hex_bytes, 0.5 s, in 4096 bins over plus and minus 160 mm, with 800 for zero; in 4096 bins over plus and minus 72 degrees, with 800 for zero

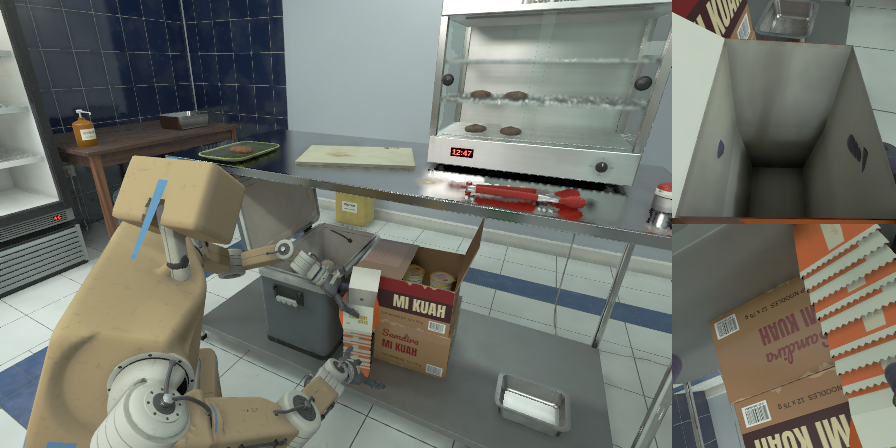R 95 873 895, 46 55 70, -63 -36 69, 126, tips 0 -74 146, 0 74 147. L 77 747 1046, 79 59 -17, -22 1 -97, 79, tips 0 49 146, 0 -47 146. Camera 1171, 0 39 92, 100 0 0

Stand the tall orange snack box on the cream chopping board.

80080080080080080000080080080080080080086A86A7A97AF7F37937D3800800800800800800
